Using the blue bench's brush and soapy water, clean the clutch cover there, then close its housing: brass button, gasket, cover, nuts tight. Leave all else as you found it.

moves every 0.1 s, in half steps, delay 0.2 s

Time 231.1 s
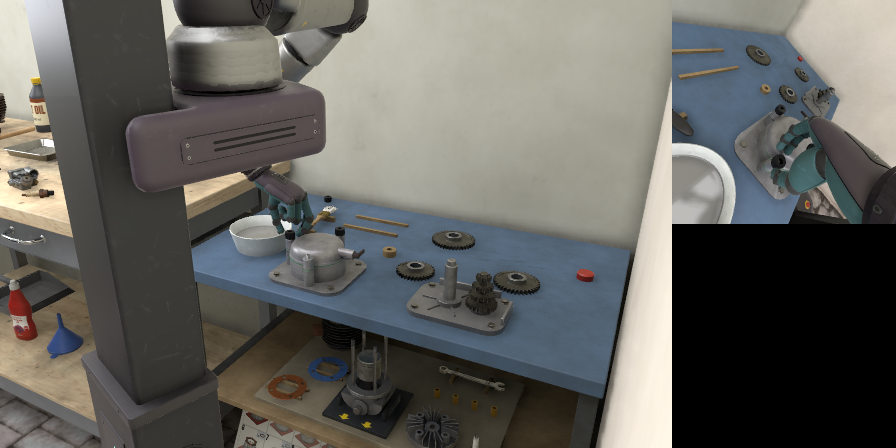C522 R477617535499600500600501490028t515526624i523568626m506568625r490540566l479540559e506502511

R499496494501366498500e513448492
R501498496502366501500
R499498497502366501500
R499498497502366501500
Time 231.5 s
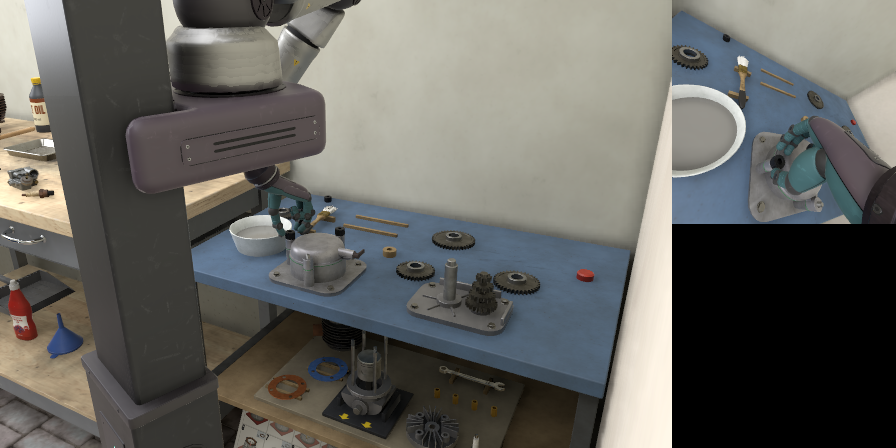C522 R477616534500600500576500565028t515526624i523568626m506568625r490540566l478539560e505492511

R498498496502366501500e558464464
R501498496502366501500
R502500494502370501500e599494436
R505498496502388501500
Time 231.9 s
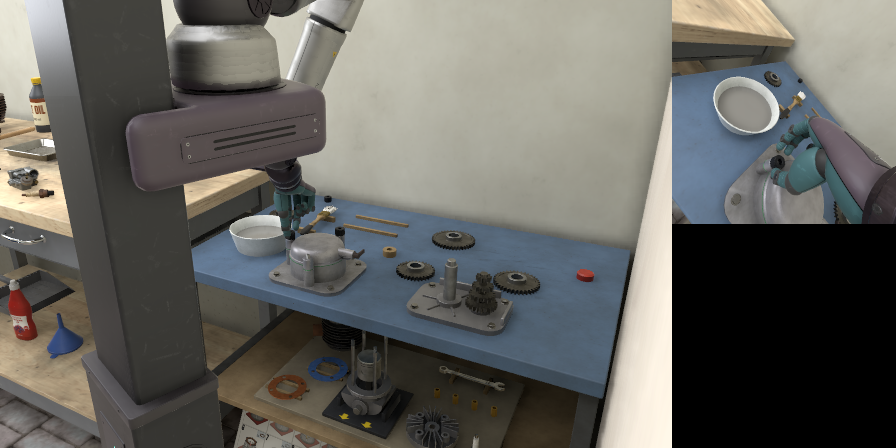C522 R477616534500600500507500600028t515526624i523568626m506568625r490540566l478539560e512485507

R507498497500412500500
R507498500501446498500
hold
hold
